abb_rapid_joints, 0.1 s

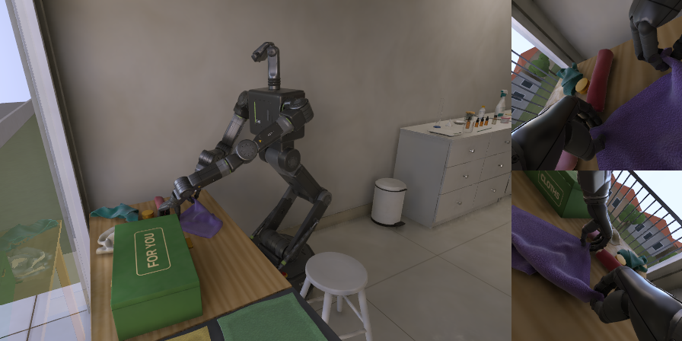R joints 26 15 -46 98 3 -74 41, 473 -52 744, 0 -1 -100, 99 13 0, 0, tips 16 45 122, 20 61 126, 4 54 124, -12 51 122, -27 53 110. L joints 62 -4 -35 13 66 -52 -69, 624 45 717, 0 1 -100, -46 89 1, 20, tips 16 -31 122, 21 -63 124, 4 -69 124, -13 -66 122, -28 -68 110. Torso joints 297. Base. Camera 1001 1274 1419, -53 -77 -35, -82 57 -1
T_ROB_R: MoveAbsJ [25.5,14.8,-45.7,97.5,3.2,-74.5,40.8], vmax, fine, tool0;
T_ROB_R: g_MoveTo 0.0;
T_ROB_R: Set_thumb [16.1,44.6,121.6];
T_ROB_R: Set_index [20.0,60.5,125.8];
T_ROB_R: Set_middle [4.2,53.8,123.6];
T_ROB_R: Set_ring [-12.5,51.4,121.8];
T_ROB_R: Set_little [-27.1,53.3,109.6];
T_ROB_L: MoveAbsJ [61.9,-3.6,-35.0,13.4,65.6,-51.8,-68.7], vmax, fine, tool0;
T_ROB_L: g_MoveTo 19.5;
T_ROB_L: Set_thumb [15.5,-31.5,122.2];
T_ROB_L: Set_index [21.1,-63.3,124.0];
T_ROB_L: Set_middle [3.9,-68.7,124.4];
T_ROB_L: Set_ring [-12.6,-65.5,121.9];
T_ROB_L: Set_little [-27.8,-67.6,109.6];
Set_torso [297.3];
Set_base [0.0,0.0,0.0];

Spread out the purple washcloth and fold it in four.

T_ROB_R: MoveAbsJ [25.5,14.9,-45.7,97.7,3.1,-74.5,40.8], vmax, fine, tool0;
T_ROB_R: Set_thumb [18.6,65.9,110.8];
T_ROB_R: Set_index [19.7,41.4,118.5];
T_ROB_R: Set_middle [4.6,48.9,121.4];
T_ROB_R: Set_ring [-12.5,52.1,121.8];
T_ROB_R: Set_little [-27.0,53.9,109.6];
T_ROB_L: MoveAbsJ [61.6,-3.5,-34.9,13.7,65.7,-51.8,-68.8], vmax, fine, tool0;
T_ROB_L: g_MoveTo 0.0;
T_ROB_L: Set_thumb [17.4,-47.2,117.4];
T_ROB_L: Set_index [20.1,-54.6,121.8];
T_ROB_L: Set_middle [3.8,-63.4,123.0];
T_ROB_L: Set_ring [-12.6,-62.5,121.9];
T_ROB_L: Set_little [-27.8,-64.6,109.6];
